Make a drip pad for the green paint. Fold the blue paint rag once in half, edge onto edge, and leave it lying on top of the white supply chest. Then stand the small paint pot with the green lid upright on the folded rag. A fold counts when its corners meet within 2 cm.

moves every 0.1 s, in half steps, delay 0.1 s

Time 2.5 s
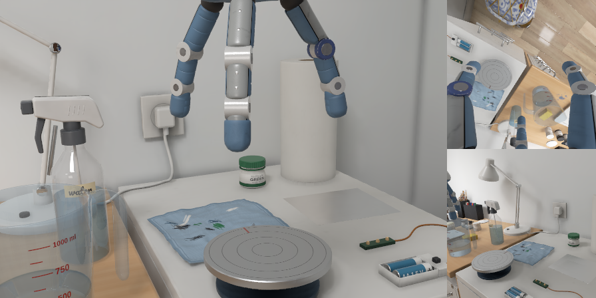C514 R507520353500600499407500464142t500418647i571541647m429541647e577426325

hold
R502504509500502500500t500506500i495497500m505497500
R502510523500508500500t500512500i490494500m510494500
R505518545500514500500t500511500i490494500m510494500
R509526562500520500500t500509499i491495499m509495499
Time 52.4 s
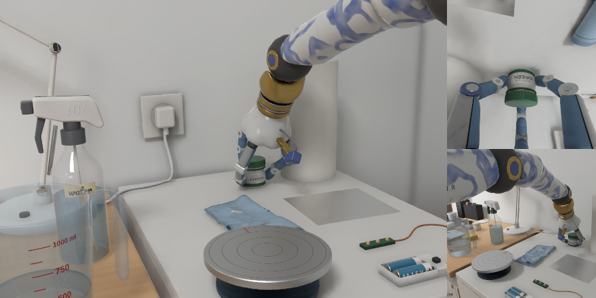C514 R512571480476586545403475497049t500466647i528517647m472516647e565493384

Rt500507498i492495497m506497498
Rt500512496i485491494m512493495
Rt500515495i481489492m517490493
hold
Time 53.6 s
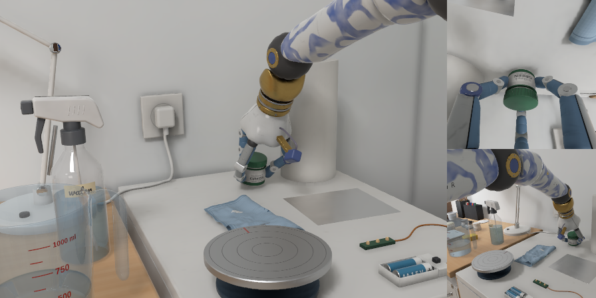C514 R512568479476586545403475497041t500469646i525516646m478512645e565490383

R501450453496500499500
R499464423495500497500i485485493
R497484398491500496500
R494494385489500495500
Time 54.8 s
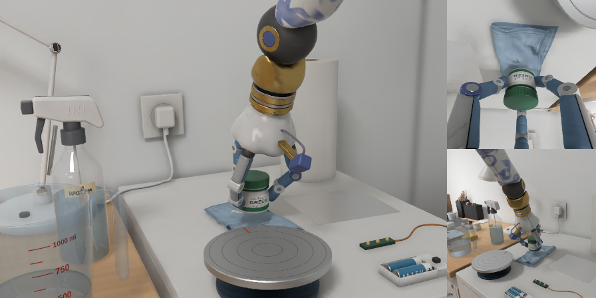C514 R509566431482593533402481500041t500469646i526515647m479512644e559455361

hold
Rm505497498
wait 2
R500502498
R500508500
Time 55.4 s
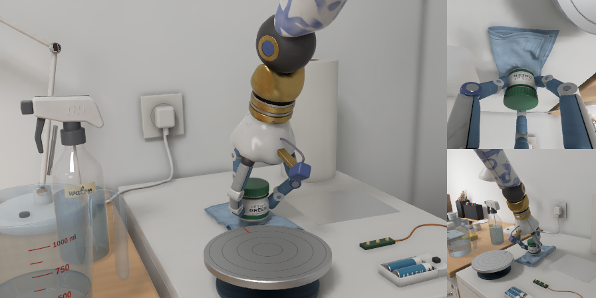C514 R509567430482593533402481500041t500469646i526515647m479513644e559455362

R500512500m504497499
R502512500
R500510500
R500510500
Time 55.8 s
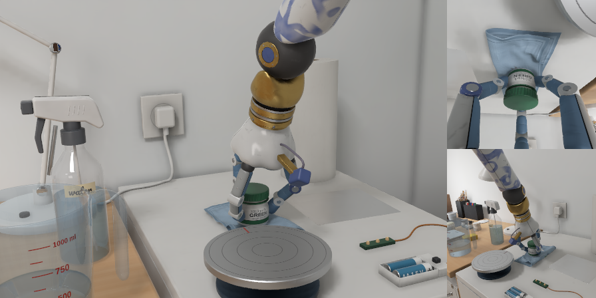C514 R509569430483593533402482500041t500469646i526515647m478513645e558457362

R500510500
R500510500
R500512498
R500498500
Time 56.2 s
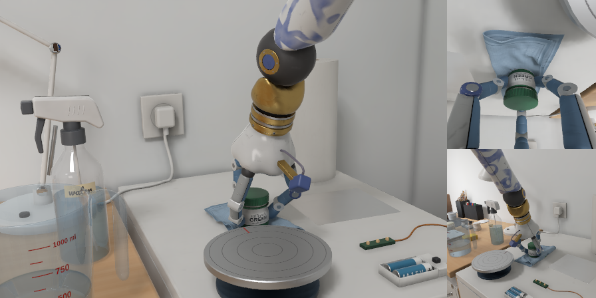C514 R509571431482593533402481500041t500469646i526515646m478513645e557458363

hold
hold
hold
Rt501514495i487483492m504497499
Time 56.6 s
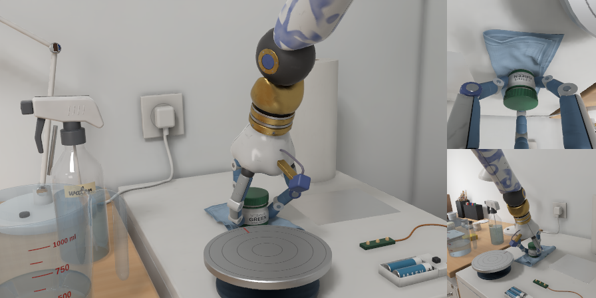C514 R509571431483593533402481500041t500469646i525516646m478513645e558458363

hold
R500500498t500509497i491491496m502499499
Rt500502500i498498500m501500500
Rt500499500i501500500m499500500
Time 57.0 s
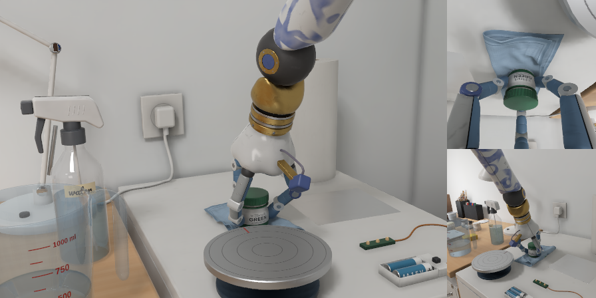C514 R509571430482593533402481500043t500469646i526517646m477513646e558457363

Rt500498500i501500500m499501500
Rt500498500i502500500m498501500
Rt500498500i502501500m498501500
Rt500493500i508503500m491505500
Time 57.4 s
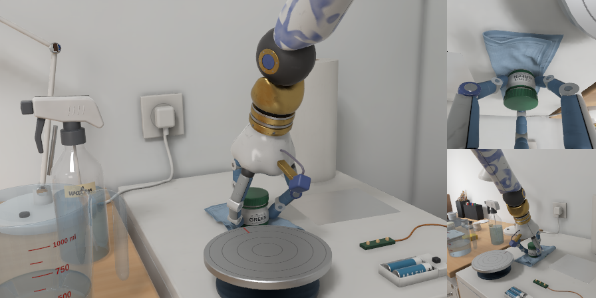C514 R509571430483593533402481500047t500466646i528517647m476514646e558457363

Rt500491500i509504500m489507501
Rt500494500m490506501
Rt500497500
Rm497502500
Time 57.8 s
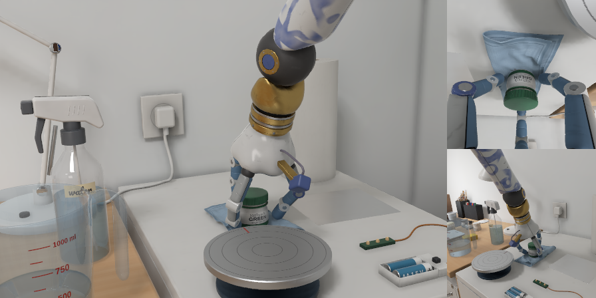C514 R509571430483593533402481500067t500458646i536521647m465520647e558457363

hold
R502494500
R502482500
R500464500
R500448498
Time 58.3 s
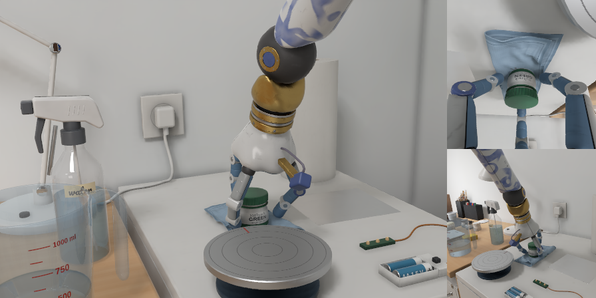C514 R509569430483593533402481500068t500458646i537521647m464521647e559455362

R507438489
R515432475
R519436464
R520446460
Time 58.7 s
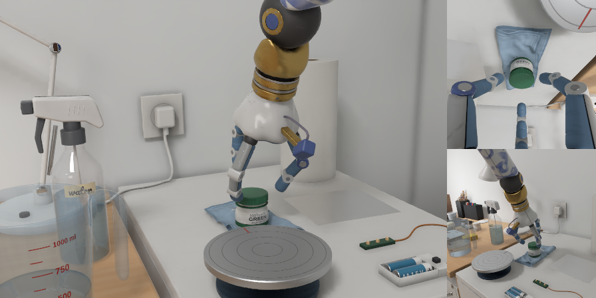C514 R511556427482593533402481500068t500458646i537521647m464521647e564446355

R519458464
R516472471
R511482480
hold
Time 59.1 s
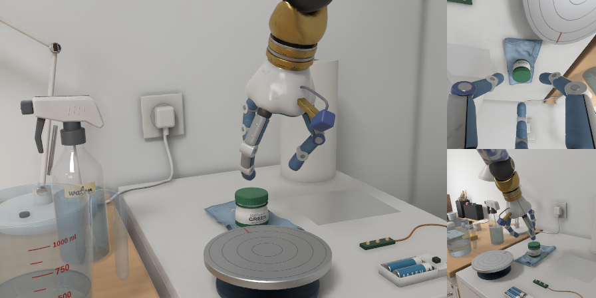C514 R515548420482593534402481500068t500458646i537521647m464521647e568439349

hold
hold
hold
hold
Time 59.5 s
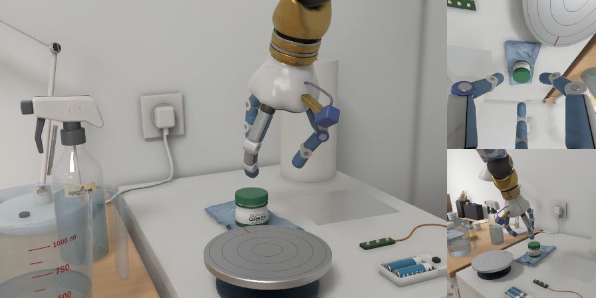C514 R515547419482593533402481500068t500458646i537521647m464521647e568439349

hold
hold
hold
hold
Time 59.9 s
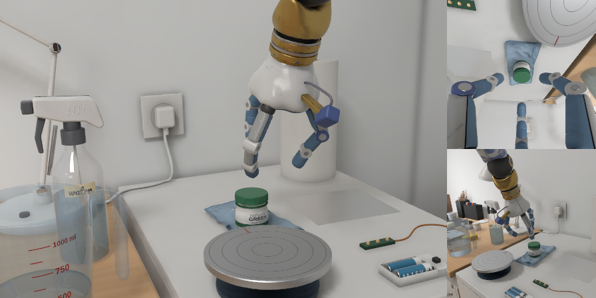C514 R515547419482593533402481500068t500458646i537521647m464521647e568439349

hold
hold
hold
hold
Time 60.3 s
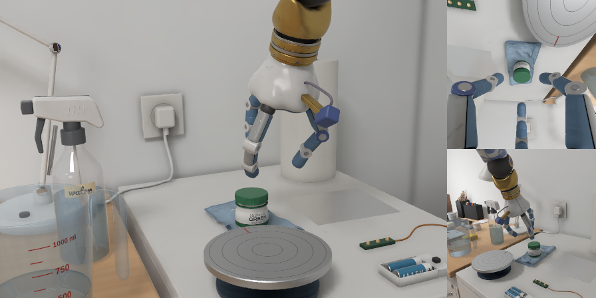C514 R515547419483593533402481500068t500458646i537521647m464521647e568439349

done
